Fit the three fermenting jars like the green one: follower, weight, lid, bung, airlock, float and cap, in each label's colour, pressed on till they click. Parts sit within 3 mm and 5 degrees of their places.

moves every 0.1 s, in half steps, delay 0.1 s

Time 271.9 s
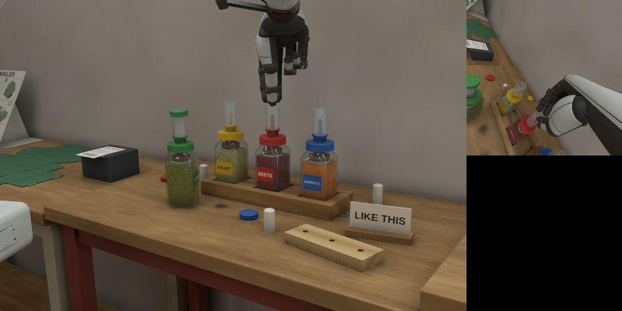C515 R519548532500600509505491599009t521551677i534581678m509582678r486557594l470555585e426466459

Rt500505500i500494500m500495500
Rt500504500m500495500
R497504499t500505500
R497514497t501513496i498493497m499494497r500500498l500500499
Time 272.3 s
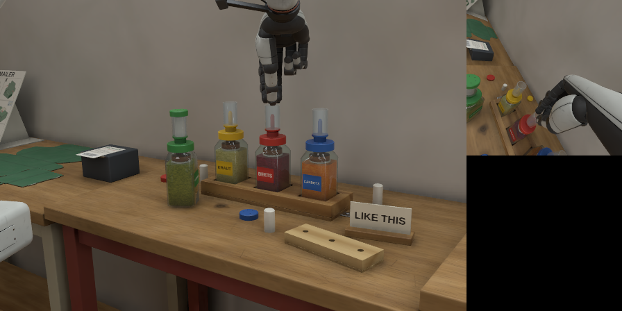C515 R519548532500600509505491599000t522556677i534574679m509576678r486557594l470555585e426466459

R497524497t503530487i496485493m498486492r500500496l500500496
R497536497t504530486i495483493m498486492r500500496l501500496
R495548498t504523490i497486495m499489494r500500496l501501496
R496560500t503518493i497489496m500492496r500500496l501501496
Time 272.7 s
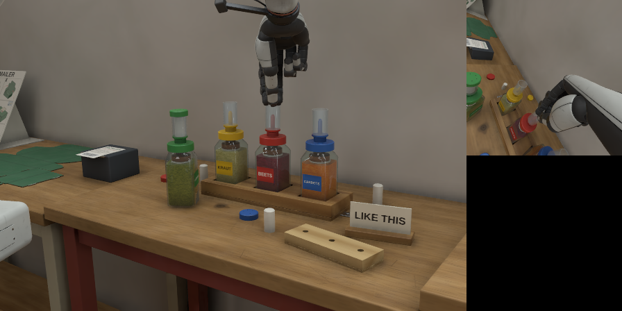C515 R518549531501600509505491599000t520562675i533571677m508572677r486557591l470556582e426465459

R500562500t503513495i498492497m501494497r500501496l500501497
R499558498t503514495i498495498m501496498
R500544500t503515495i498495498r499502499
R501528502t503516495i498494498m500495498
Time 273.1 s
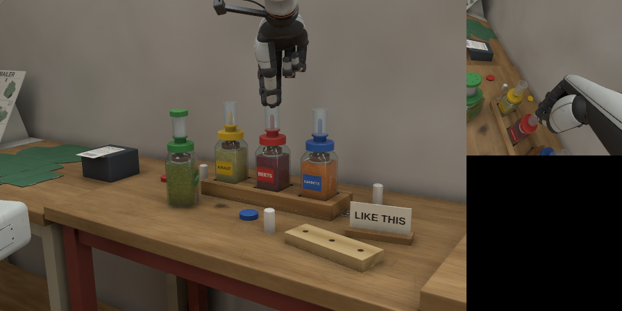C515 R518550532500599511505489599000t520559676i533568677m509571676r486557586l470557578e426465459

R501514502t503517494
R501500504t503518493i498495497m499494497
R499490503t503519493
R496480501499500498500
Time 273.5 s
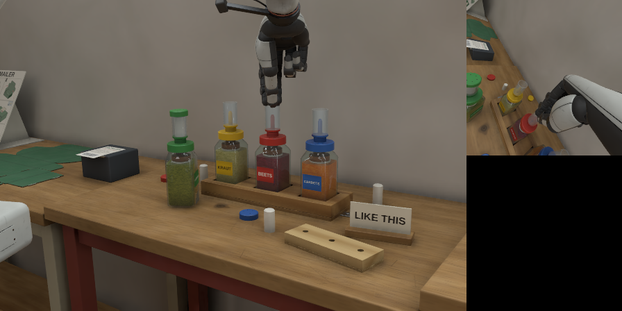C515 R518549532500600509505491599000t520560676i533569677m509572677r486559586l470557578e427466459

R496478501t502510496i499499498m500499498r500500501l500500502
R497486499t501493500i502512501m500510500r500500503
R499494498t501482501i501516501m500518501r500501505l500499502
Rt500480502i501516501m500517502l500500502
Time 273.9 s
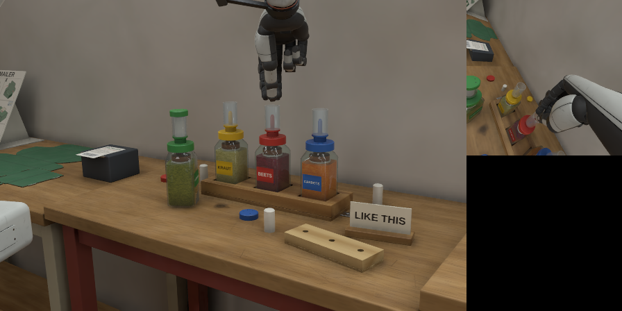C515 R518547532500600509505491600000t521561675i533574677m509575676r486558587l469557579e426465459

Ri499510500r500500503l500500502
Rr500499502l501500502
Rl501500502
R496494501500502500500i500501500r500499502l501500502
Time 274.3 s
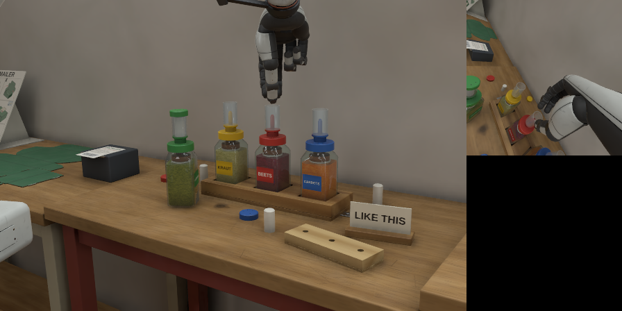C515 R519546532500600509505491600028t521542677i534590678m509591678r486559592l469556582e426465459

R487480510500512500500
R474466521500524500500r500499501l500499502
R456466535500532500500
R447478545499534498500l501499501
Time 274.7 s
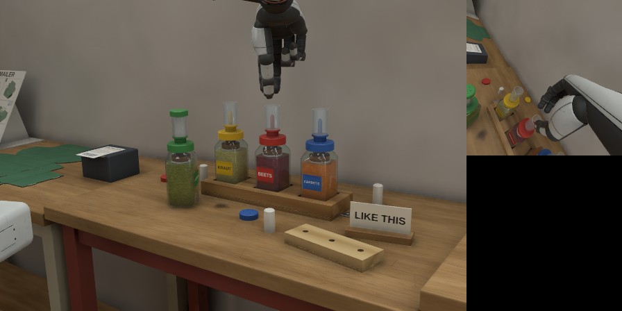C515 R516543535500600509514491599029t521541677i533591678m509591678r486558594l469556584e421462459

R440490554499534498500
R437498558500534500500
R434508561498536501500
R436516560500536500500
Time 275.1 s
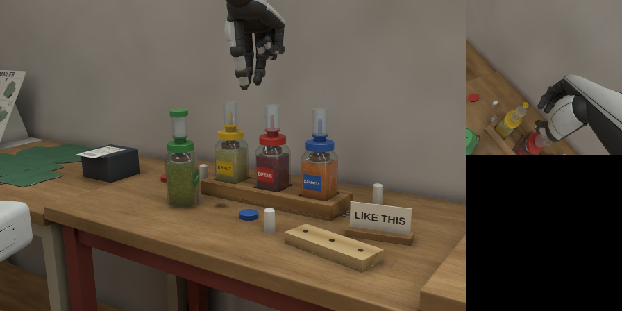C515 R505540546502600507540492592029t521541677i533591678m509592678r486557594l470555585e407455459

R440524554500532500500
R448528547499528498500
R453532543499524498500
R457538539500522500500
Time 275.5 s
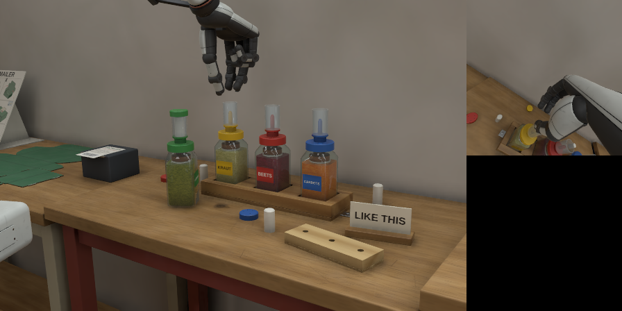C515 R492545558504600505561494579029t521541677i533591678m509592678r486557594l470555585e398452460

R462542535501522502500
R462548535501522502500
R466556533500522500500
R467566531500522500500
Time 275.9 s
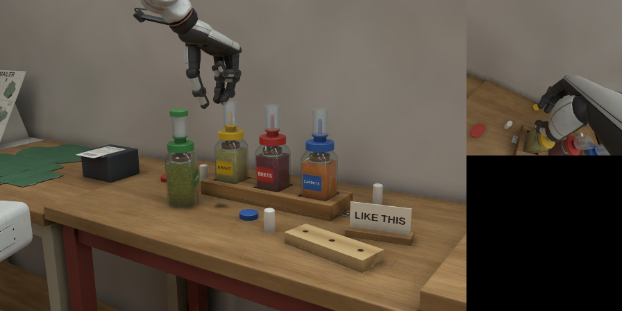C515 R484555566504600504574494567029t521541677i533591678m509592678r486557594l470555585e397453465

R471580525500520500500
R477592522500520500500
R483596517500516500500
R490592508500512500500
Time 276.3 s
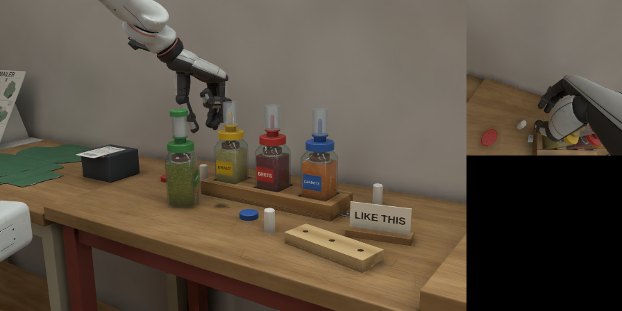C515 R477573572504600503583495555029t521541677i533591678m509592678r486557594l470555585e399457474

R496574501502508499500
R497554499502504499500
R499526498
hold
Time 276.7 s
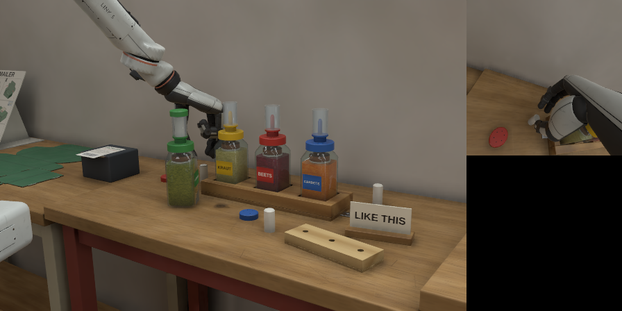C515 R476590573504600502587495550029t521541677i533591678m509592678r486557594l470555585e402462482

R501498497
hold
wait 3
R501500497
hold
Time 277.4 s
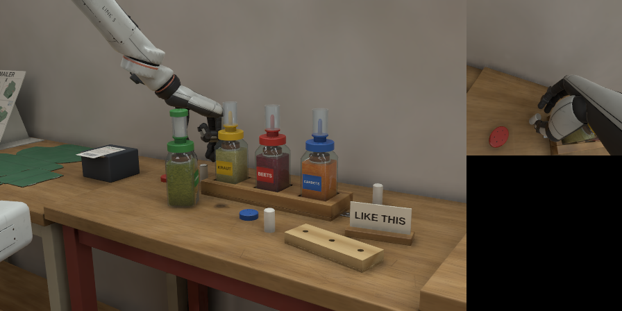C515 R476591573504600503587495550029t521541677i533591678m509592678r486557594l470555585e403463483

hold
hold
R500512500
R500526500
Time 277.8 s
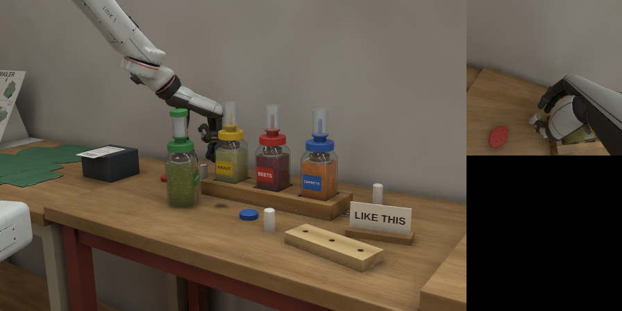C515 R476591573504600503587495550029t521541677i533591678m509592678r486557594l470555585e403463483

R499528498
R497518499
hold
R499500498
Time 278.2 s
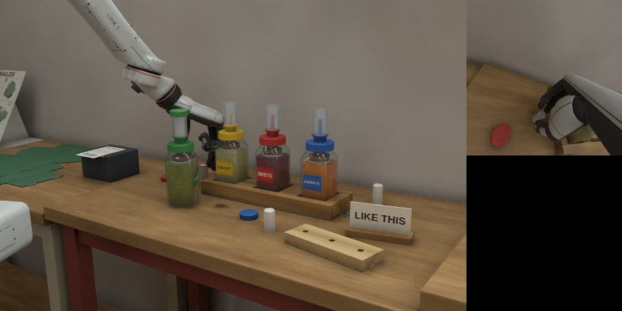C515 R476597573504600503587495550029t521541677i533591678m509592678r486557594l470555585e405465485

hold
Rt500503500i500498500m500497500
Rt500505500i500496500m500494500
Rt500505500i500496500
Rt500505500i500495500m500494500
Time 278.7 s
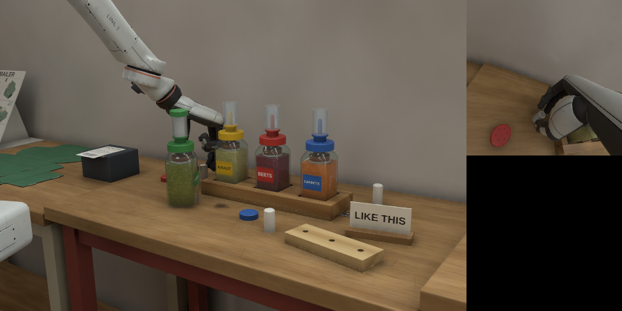C515 R476597573504600503587495550024t521544677i534590678m509589678r486557594l470555585e405465486

Rt500504500i500495500
Rt500503499i500499500m500497499
Rt501514496i499494498m500493497r500500497l500501497
Rt502522493i498490497m499489495r500500496l501500496
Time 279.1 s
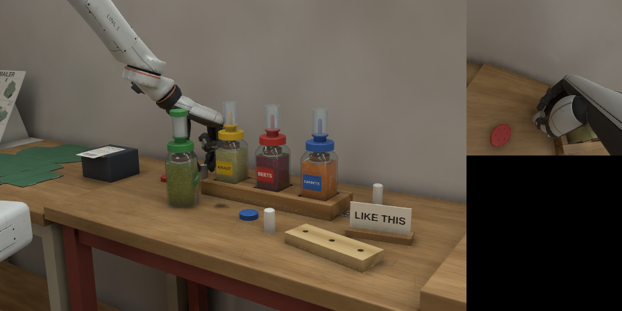C515 R476597573504600503587495550015t521548677i534585678m509583678r486557594l470555585e405465486

Rt502520494i498490497r500500496l501501496
R499490498r500500496l501501496
R499478498t502515495i499492497m500493497r500500496l501501496
R499458498t501511496i499493498m501495498r500501496
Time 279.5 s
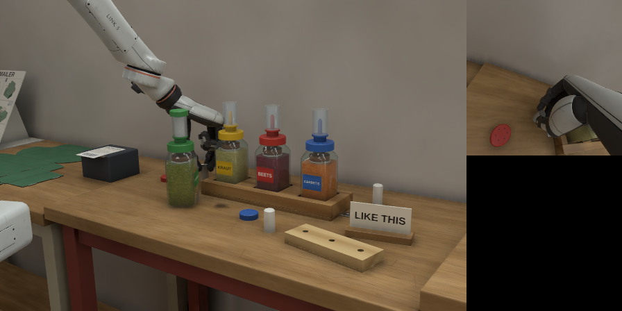C515 R476596573504600503587495550010t521552676i533584678m508581677r486557589l470556580e404465485

R499442498t501509497i499494498m501496498r500501496l500501497
R499422496500502500500t501507498i499495499m500497499r500501496l500501497
R500404494t501510497i499493498m500495498r500501496l500501497
R504394490t502521493i498488496m499490496r499501498l500501498
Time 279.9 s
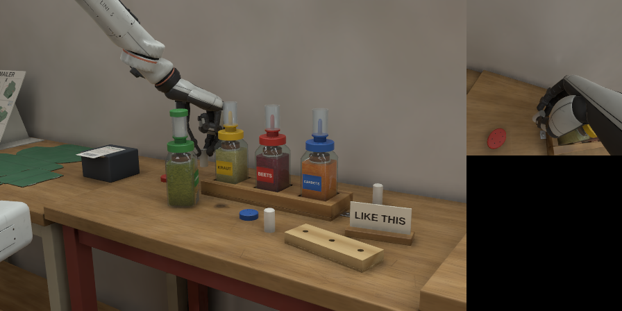C515 R477584573505600503587495549011t521551676i534584678m509581677r486558584l470558576e401461480

R509394485498502501500t503531488i497483493m499486493r499502498
R515396479498504501500r499502498l500501499
R519400473498504501500m500486494l500501499
R526402462500506500500t505528489i496484494m500487494r500502498
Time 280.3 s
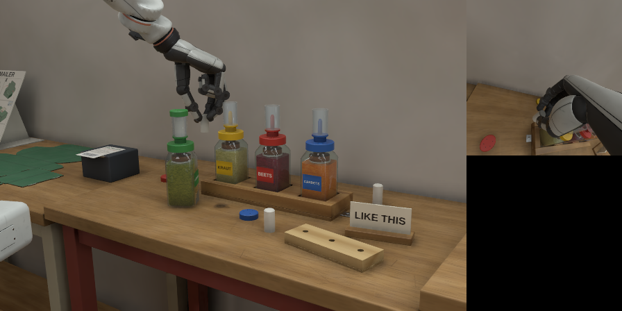C515 R479562571505600503588494548008t520552676i535583677m508580677r486559581l469559574e396455471

R531410455500506500500l500500499
R540420445498506501500t505527490i496485495m499488494
R548434438498508501500t504525491i497486495m499489495
R551462434500510500500t504524491
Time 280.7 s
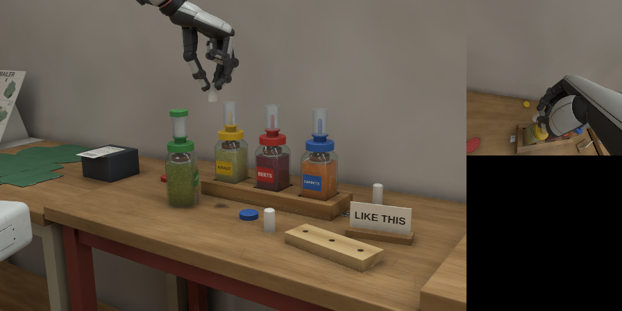C515 R486542561505600503590494544008t521552676i534583678m509580677r486561580l469559572e392451462

R546492443500510500500t504523492
R528514463t504522492i497486495m500490496
R509524485t504521492i497487495m500491496
R499518498497502499500t504521493
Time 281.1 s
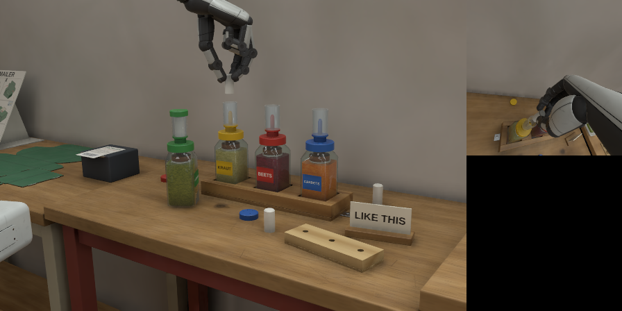C515 R495538550504600503592495538008t521552676i534584678m508580677r486561580l469559572e393451459

Rt503520493
hold
R499498498
R499500498502500499500
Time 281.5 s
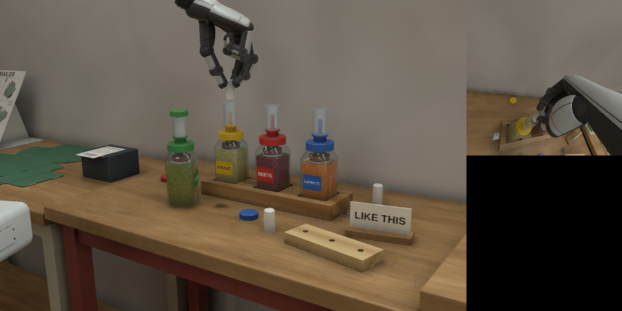C515 R495541550505600502592495538008t521552676i534583678m508580677r486561580l469559572e393451459

R497502497
R495504498504500499500
R496504500
R497504499
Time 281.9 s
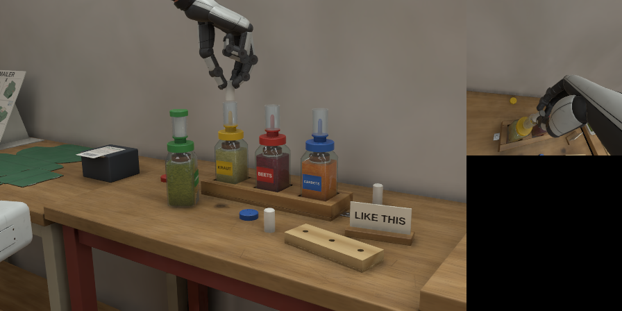C515 R495542550505600503592494538008t521552676i534583678m508580677r486561580l469559572e393451459

R499508498
R499514498
R499520498
R499524498
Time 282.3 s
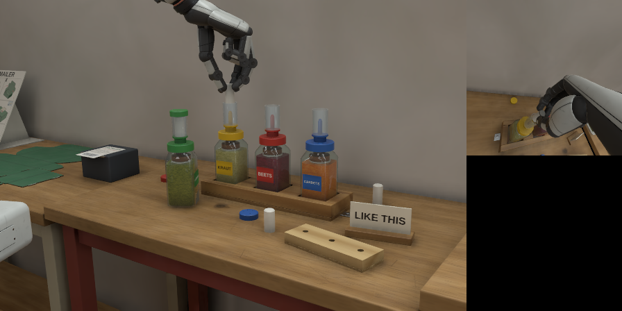C515 R495544550505600503592494538008t521552676i534583678m508580677r486561580l469559572e393451459

R499522498
R499514498
R499506498
hold
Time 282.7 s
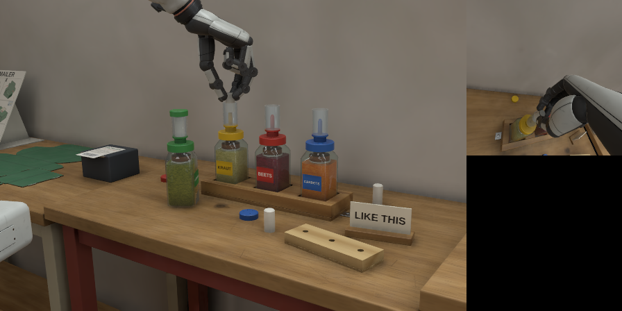C515 R495549550505600503592494538008t521552676i534583678m508580677r486561580l469559572e394451460

Rt504521493m500492496
hold
hold
hold
